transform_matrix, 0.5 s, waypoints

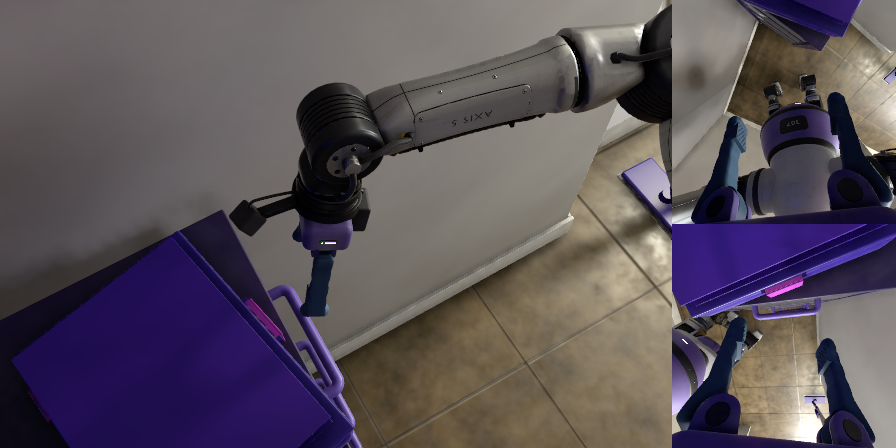R 514 -319 1086, 17 26 -95, 41 -90 -17, 87. L 376 -16 1238, 0 0 -100, 0 -100 0, 100. Camera 337 -34 1798, 20 -43 -88, -96 -28 -8
right matrix: 0.898 0.407 0.166 0.514 0.359 -0.898 0.255 -0.319 0.253 -0.170 -0.952 1.086; gripper: 0.087
left matrix: 1.000 0.001 0.000 0.376 0.001 -1.000 -0.001 -0.016 0.000 0.001 -1.000 1.238; gripper: 0.100

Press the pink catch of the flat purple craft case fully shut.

right matrix: 0.900 0.405 0.158 0.502 0.360 -0.898 0.254 -0.323 0.245 -0.172 -0.954 1.128; gripper: 0.100
